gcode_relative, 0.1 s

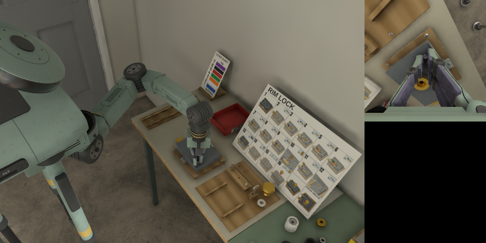R 573 -216 66, 0 0 -100, -74 67 0, 7. Base. Camera 21 -814 1106, 43 55 -72, 77 -63 -1

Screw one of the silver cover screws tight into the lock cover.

G91 G1 X0.2 Y-1.0 Z0.0 A-0.1 B-0.2 C-12.7 S5.4
